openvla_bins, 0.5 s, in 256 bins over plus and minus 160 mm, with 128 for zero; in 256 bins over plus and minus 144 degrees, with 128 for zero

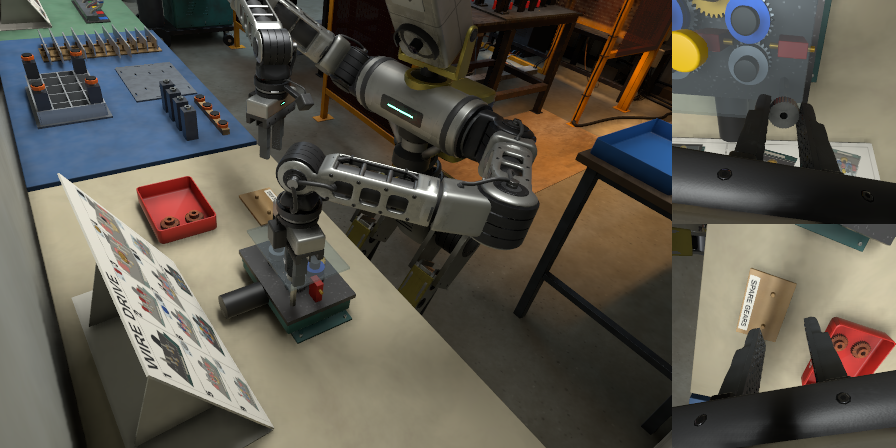R -136 -158 974, -11 78 62, -43 52 -74, 36. L -70 83 797, -10 78 62, 41 60 -69, 25. Base. Camera 1517, 10 -78 -62

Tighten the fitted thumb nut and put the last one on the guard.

128 128 128 128 128 128 85 128 130 129 132 95 102 92 128 128 128
